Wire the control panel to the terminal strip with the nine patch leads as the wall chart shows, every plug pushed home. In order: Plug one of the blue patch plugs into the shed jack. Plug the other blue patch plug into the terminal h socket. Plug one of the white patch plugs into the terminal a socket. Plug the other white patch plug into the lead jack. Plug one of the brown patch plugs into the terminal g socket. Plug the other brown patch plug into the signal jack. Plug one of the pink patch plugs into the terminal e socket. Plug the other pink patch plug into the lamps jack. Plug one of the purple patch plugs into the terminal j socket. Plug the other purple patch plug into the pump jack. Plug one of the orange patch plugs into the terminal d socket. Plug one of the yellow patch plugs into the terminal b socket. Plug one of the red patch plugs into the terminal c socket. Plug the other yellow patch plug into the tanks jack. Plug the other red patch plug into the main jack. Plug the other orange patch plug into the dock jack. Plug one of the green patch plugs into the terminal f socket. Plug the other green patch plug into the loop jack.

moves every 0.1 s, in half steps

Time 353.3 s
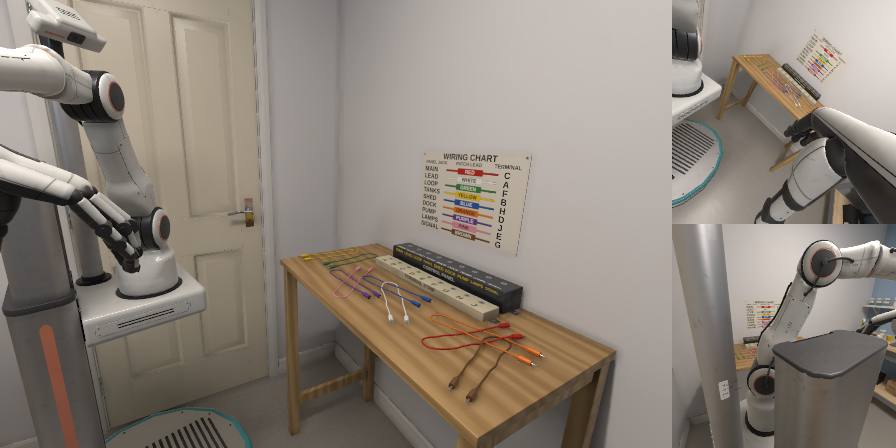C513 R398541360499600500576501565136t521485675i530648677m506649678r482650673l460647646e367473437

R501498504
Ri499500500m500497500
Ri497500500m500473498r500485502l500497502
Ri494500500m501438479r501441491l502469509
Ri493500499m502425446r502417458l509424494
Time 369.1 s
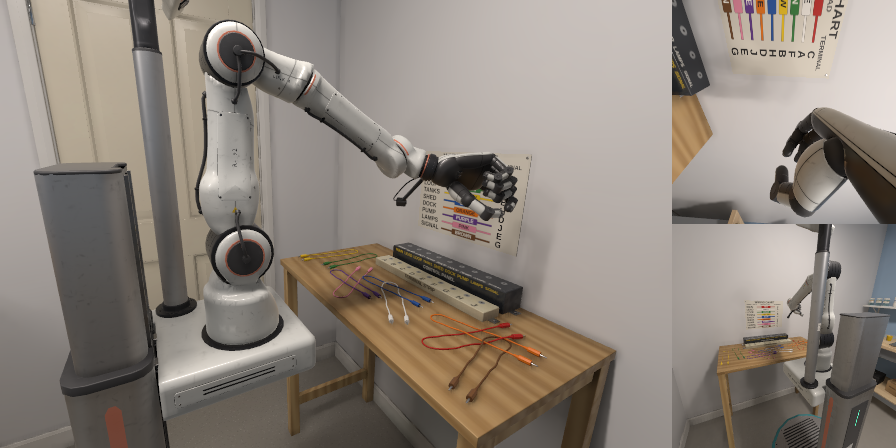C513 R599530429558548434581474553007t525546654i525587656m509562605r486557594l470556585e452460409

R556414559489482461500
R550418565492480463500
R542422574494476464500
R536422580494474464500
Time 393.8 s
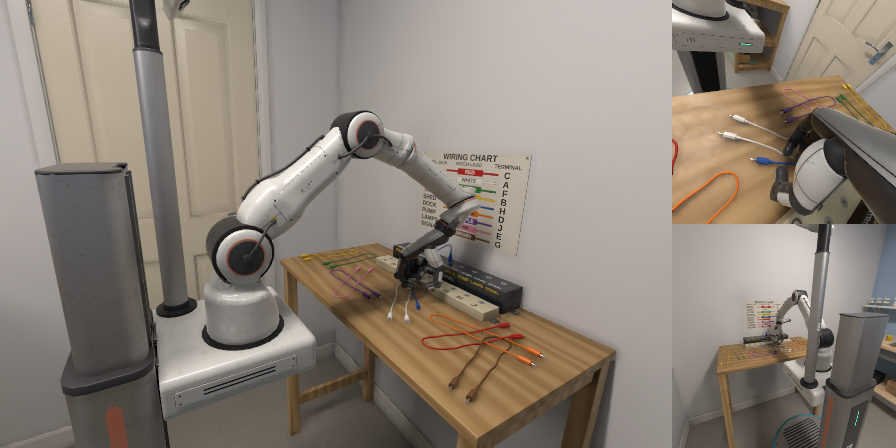C513 R565604476508596475410517539008t524546655i525589657m509561605r486557594l470556585e510491439

R493508508476480513500
R491508507477482512500
R491508507477482512500
R491510507476480513500
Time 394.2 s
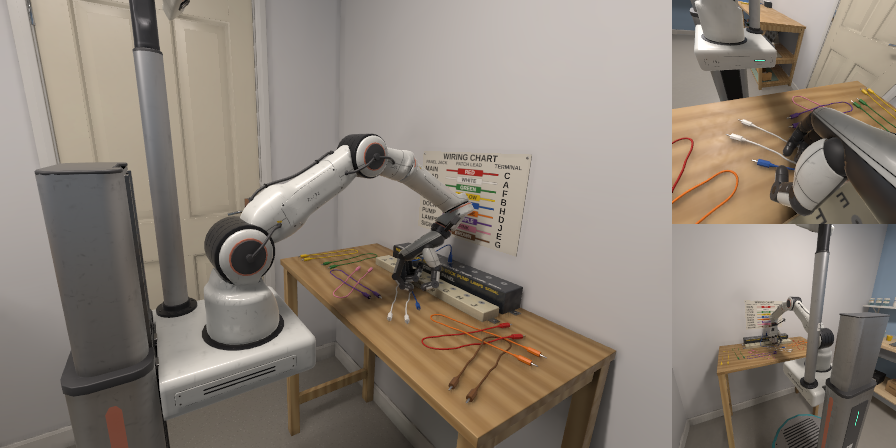C513 R564605477503591459404514523008t524546655i525589657m509561605r486557594l470556585e514503448

R491512507477480514500
R491510507478482513500
R495506501486488508500
hold
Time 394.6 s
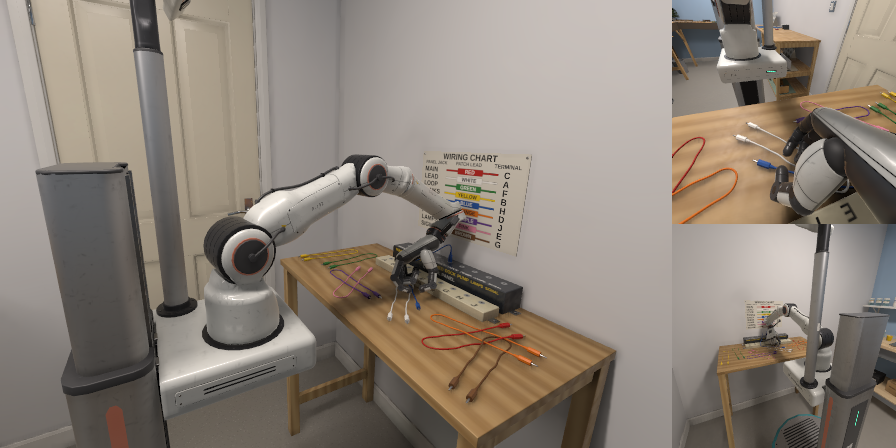C513 R563607477502585448401508510008t524546655i525589657m509561605r486557594l470556585e517515455

hold
hold
hold
R498500499
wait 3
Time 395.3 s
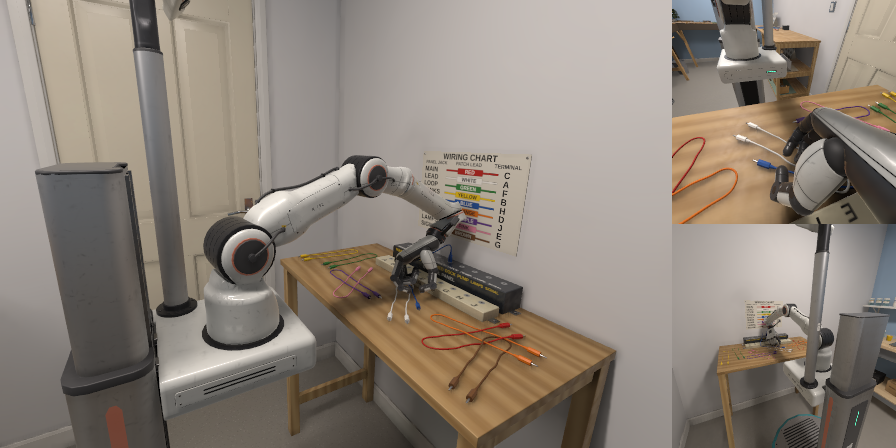C513 R563607477502585448401508511008t524546655i525589657m509561605r486557594l470556585e517515456

R498504480502506508500
R498512461502510515500
R499520455502506513500
R497522463
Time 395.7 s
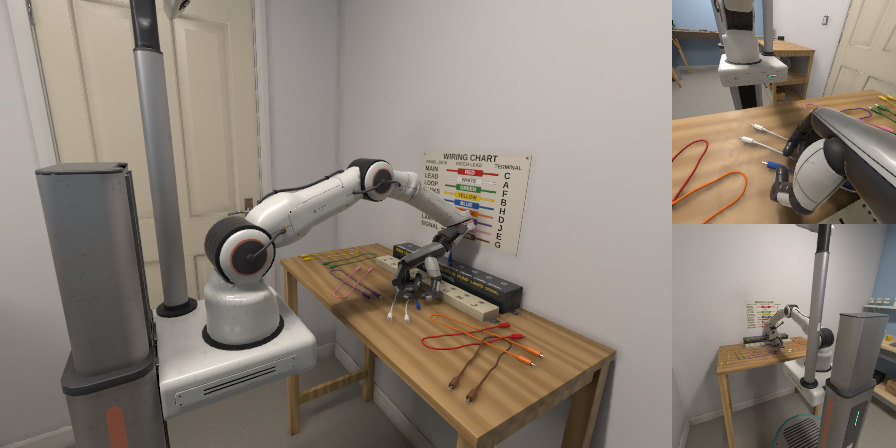C513 R562610471493586449401501515008t524546655i525589657m509561605r486557594l470556585e520517452

R497520477
R498520487500500500500
R498516496
R499510497
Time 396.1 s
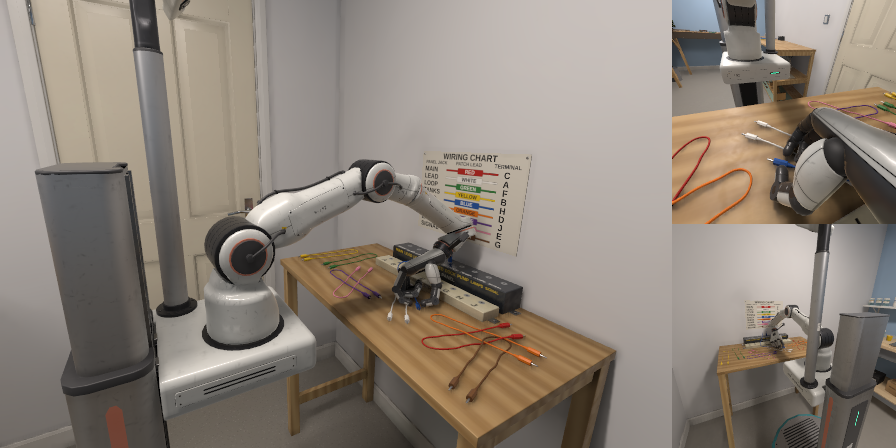C513 R562614468493586449401500515007t525546655i525589657m509561605r486557594l470556585e520518452

R499508497
Rt500503499i501497499m500500498r500501498l500500498
Rt500506498i501494498m500500495r500500496l500500496
Rt500507497i501492497r500500496l501500496
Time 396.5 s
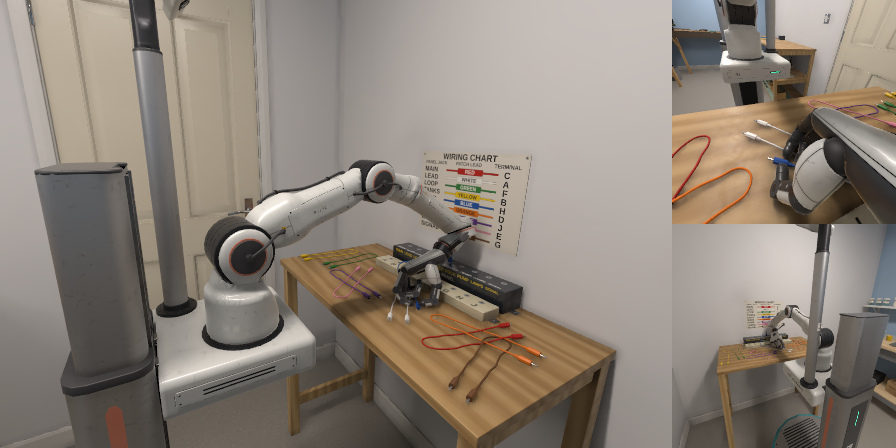C513 R562614468493586449401500515002t526550653i526585655m509561601r486557591l470556582e521518452

R497504498m500500495r500500496l501501496
Rt499503499i500495499m500500496r500500496l501501496
Rt499503500m500500496r500500496
Rt500503500i501496500m500500496r500501496l500501497
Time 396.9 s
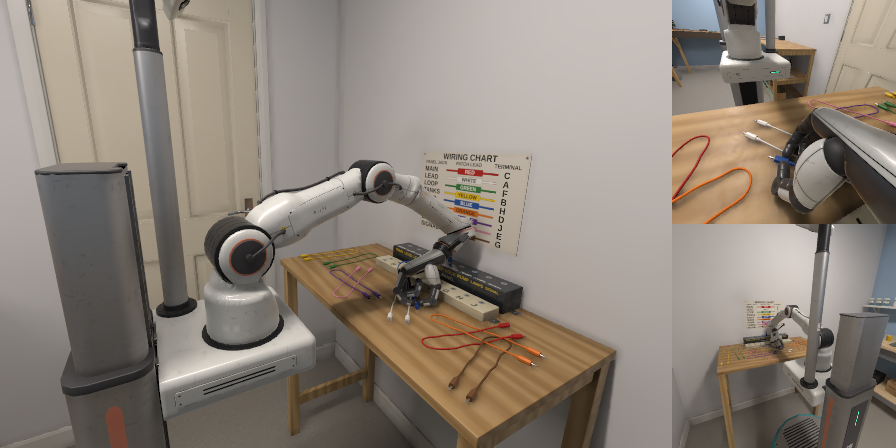C513 R562615468493586449401500515000t525553652i526582654m509561596r486557586l470557577e521518452

R499498497t500504499i501496499m500500496r500501496l500501497
R499482497t500505499i501495499m500500496r500501496l500501497
R499460497505500499500m500501496r499501496l500501497
R505436499519496495500t500503500i500497500
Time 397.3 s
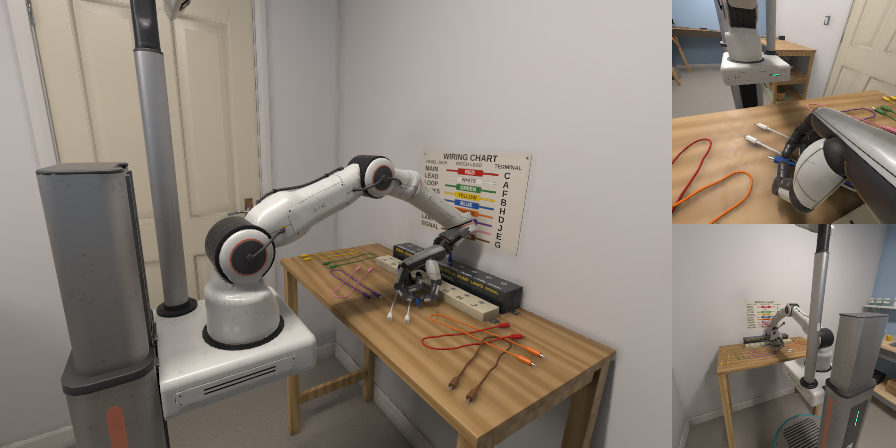C513 R562609469494587452401501514000t525553653i526581655m509562590r486558581l469559573e520515451

R512424496536490491500t500502500m500502498r499502498l500501498
R522426495548488487500t500503499
R529438494551490484500t500504498i500496498r500502499
R535448496554494484500t500505498i501495498r500502499
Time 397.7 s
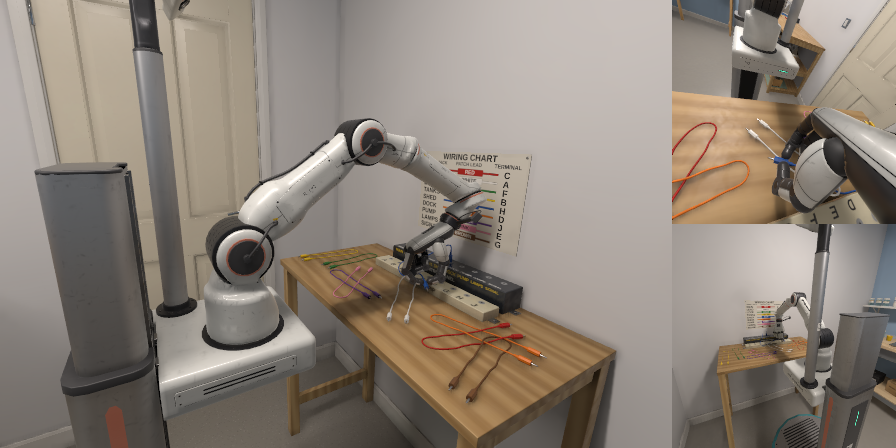C513 R568596470507599485401508508000t525553653i526581656m509564589r486560580l469560572e512495441

R533458496556498485500i501496498
R533464496556504485500t501503498i501497498
R531468495554510484500t501504498i501496498
R529472494554516484500t501505498
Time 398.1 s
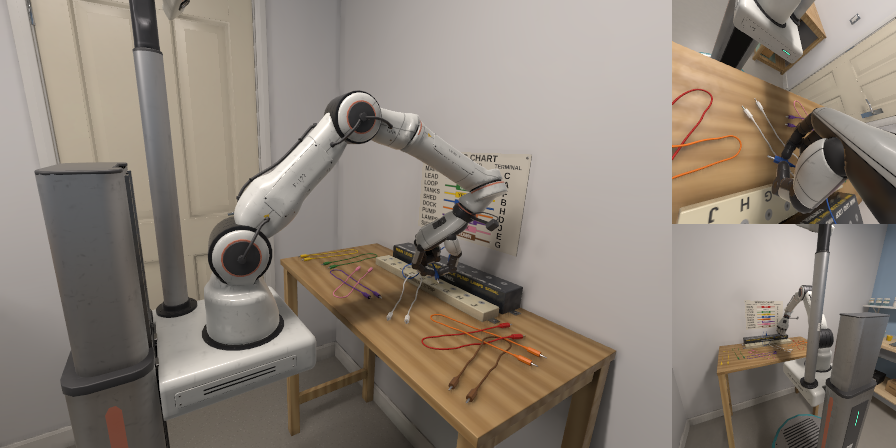C513 R576589472519595525403515517000t525553653i526581656m509564589r486561579l469560572e506483427

R529474494553522485500t501506498i501495498
R528478496550528486500
R527482498549532485500t501507497i501493497
R527486498546534486500t500507497
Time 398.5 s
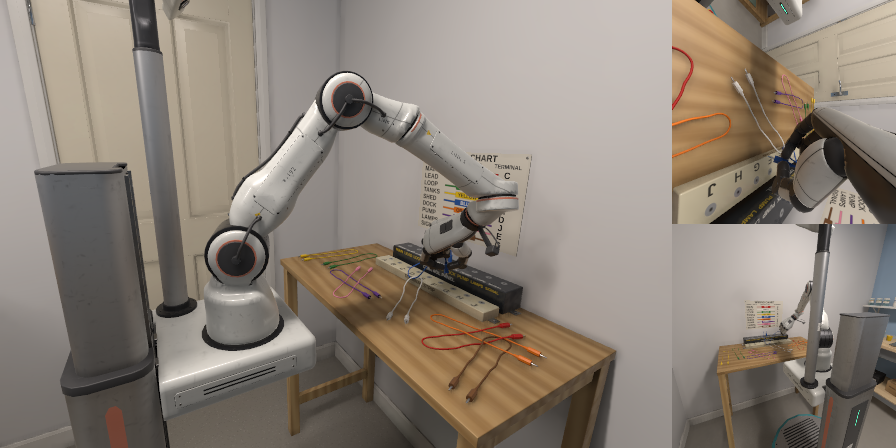C513 R583584473538577551411515543000t525554654i526581656m509564589r486561579l469560572e501477417

R530488497542538488500
R533490499539542486500
R535494500536544487500
R537506504532548486500
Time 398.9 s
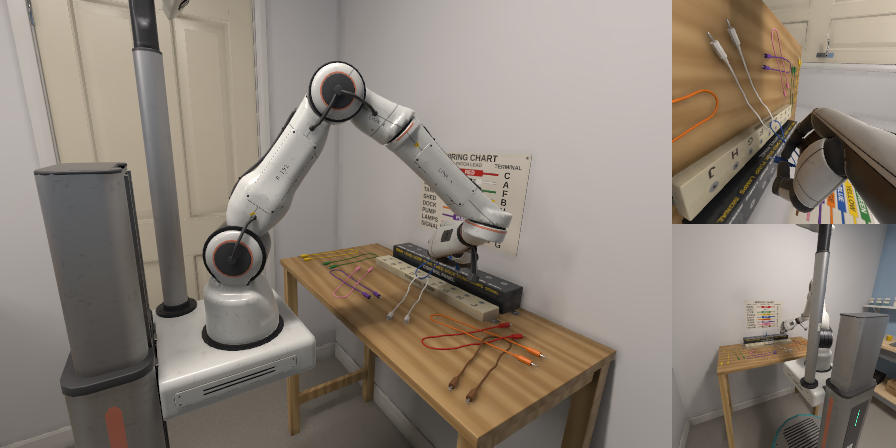C513 R592581473561558554430507572000t525554654i526581656m509564589r486561579l469560572e498474411

R540518508526548488500
R535538512519540492500
R528552512511528497500
R515552509505516499500
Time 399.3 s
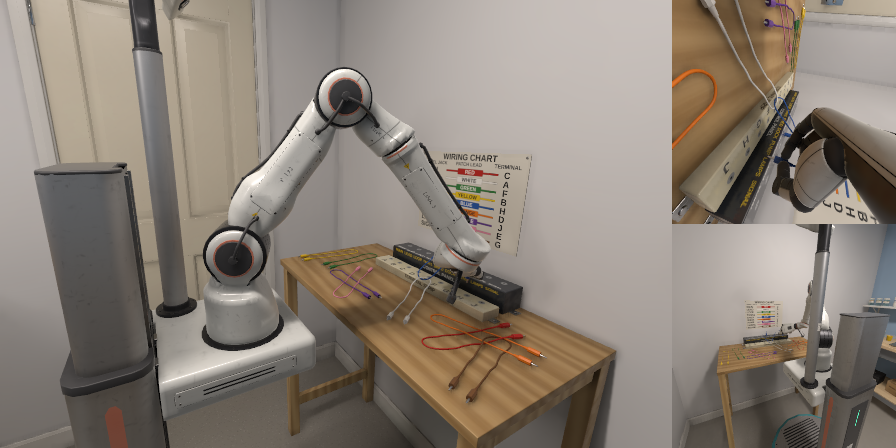C513 R601590475576550541452500588000t525554654i526581656m509564589r486561579l469560572e501476413

R501540505
R495522501
Rt501506497i501494497
R497500501t501503499i500496499
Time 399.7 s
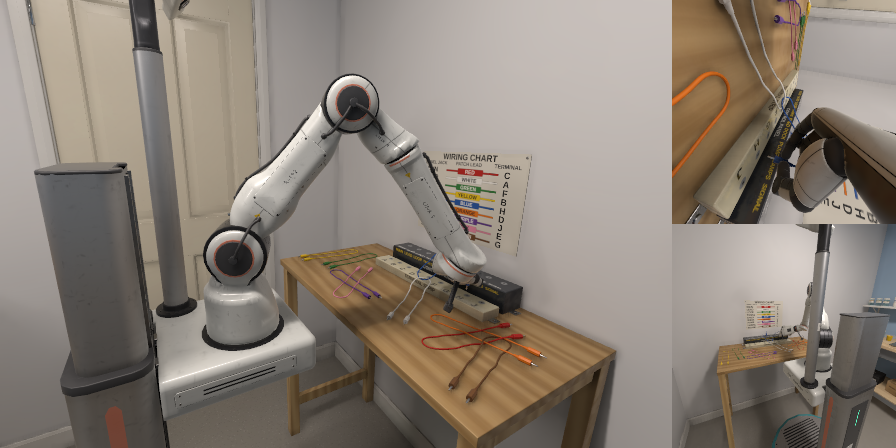C513 R601594475577549541453500588000t525554654i526581656m509564589r486561579l469560572e504478413

Ri500497499l501500501
Rm500500501r500500501
Rt500503499m500500502l501499502
R497496501
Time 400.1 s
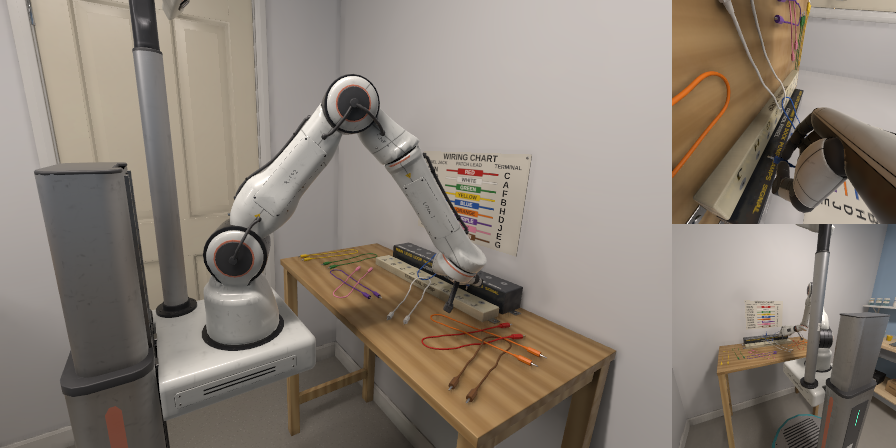C513 R601594475577549541453500588000t525553654i526581656m509564590r486561581l469559573e504478413

hold
hold
R498498499
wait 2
R498508499507500488500
R499516497513500478500
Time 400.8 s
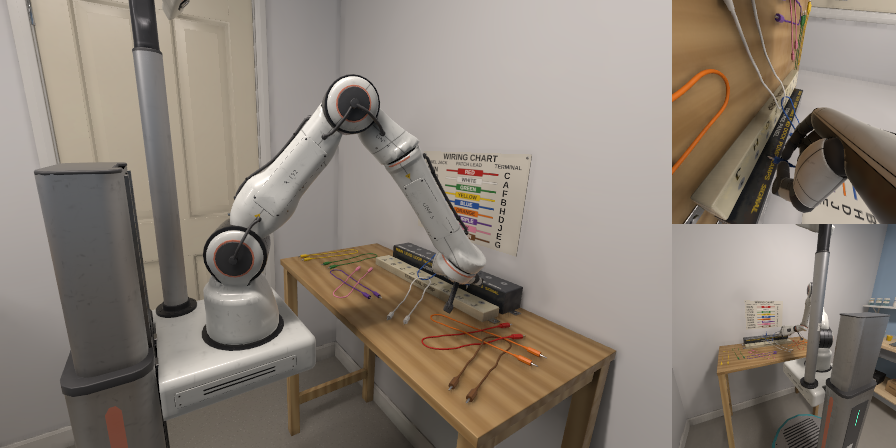C513 R601594475578546542453500588000t525553654i526581656m509564591r486561581l469559574e505479413

R499520497510500480500
R499518497
R498514499
R498510499
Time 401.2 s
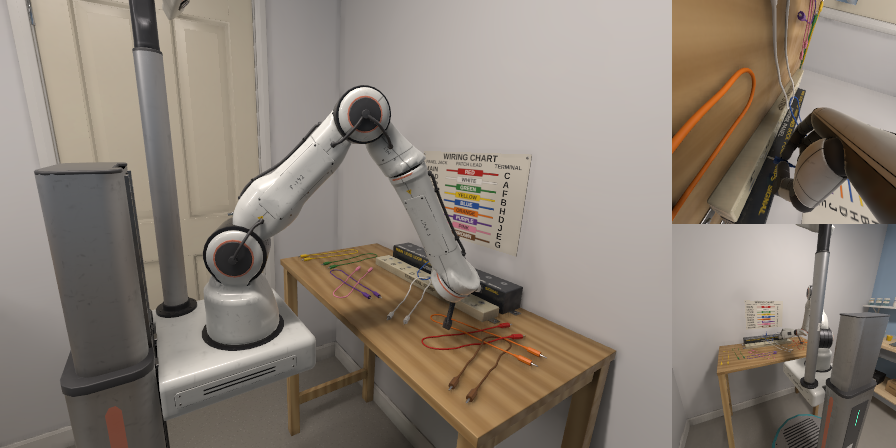C513 R601598475582537544452500588000t525553654i526581657m509564591r486561581l469559574e510483413

R498506499
R497506501
hold
hold
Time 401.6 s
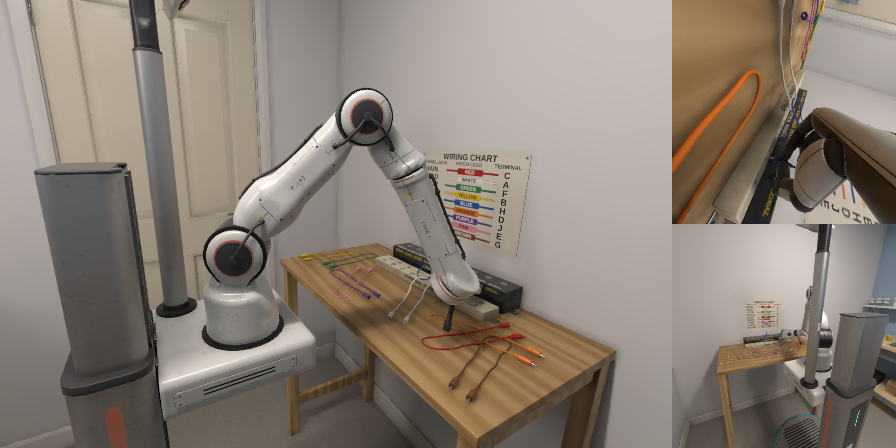C513 R601599475582537544452500588000t524553654i526581657m509564591r486561581l469559574e511484413

hold
R498502496502500504500t501506497i501495497m500499501r500499501
R498504496503500507500t502509496i502492496
R499506497501498510500t502511495i502490495m500500499r500500499
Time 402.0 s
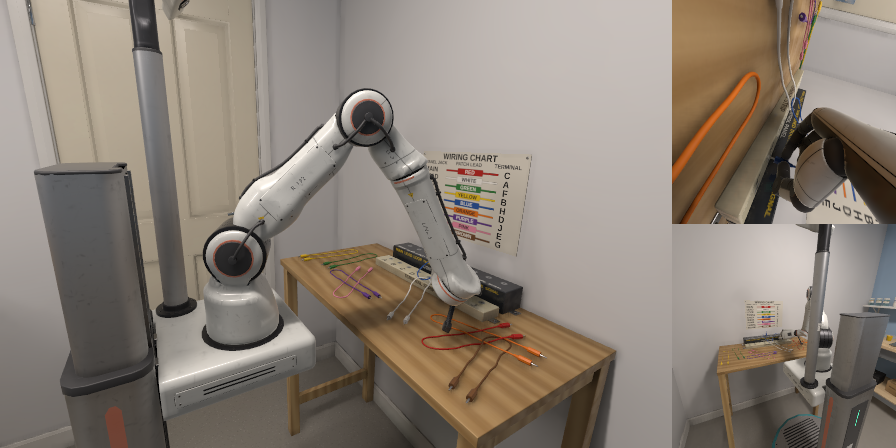C513 R601600475581539545452498588000t524554654i526581656m509563592r486560582l469559574e511484413

R498508499498498515500t502513494i502488493l500501499
R501508498496500514500t503514493i502486492m500501498r499501498
R501506498494500510500l500501499
R497508498496500507500
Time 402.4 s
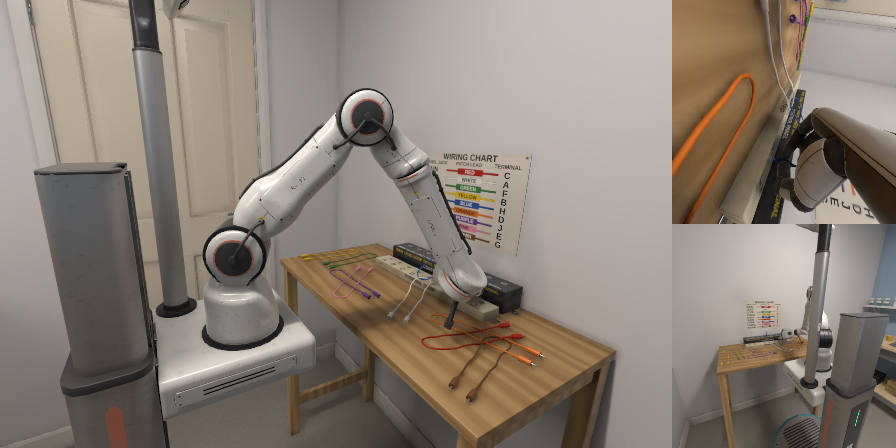C513 R601601475577547544452496588000t524554654i526581656m509564590r485561580l469560573e511484413

R495512497t504516492i503484491m500500499
R495516497t505518490i504482489
R498518496t505520489i504480488
R499518497
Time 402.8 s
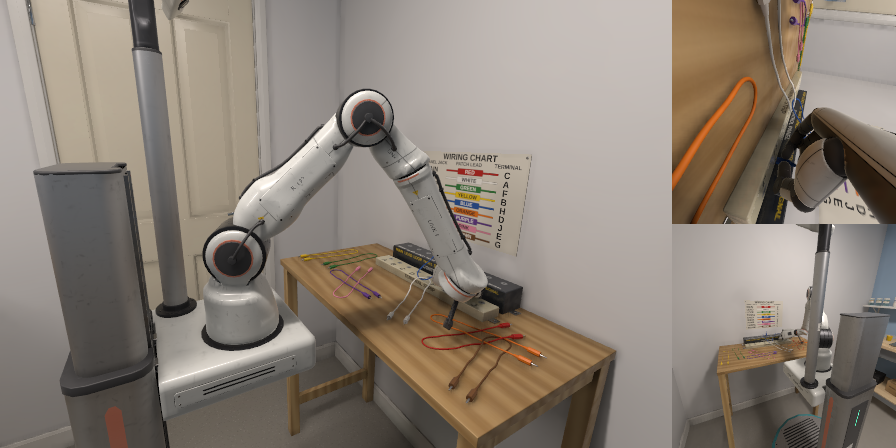C513 R601603475576548544452496588000t523554654i526581656m509564589r485561580l469560572e511485413

R498518499
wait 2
R498506499t503510495i501489494
R498500499500500500500t501500500i500499500
R498498499t500499500i500501500
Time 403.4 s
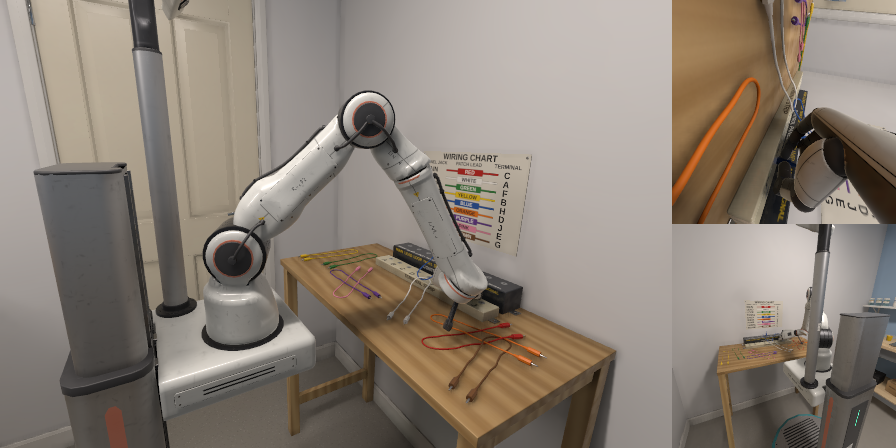C513 R601604475576548544452495588000t523554654i527581657m509564589r485561580l469560572e512485413

Rt500498500i500502500
Rt500498500i500503500
Rt500497500i500503500
Ri500503500
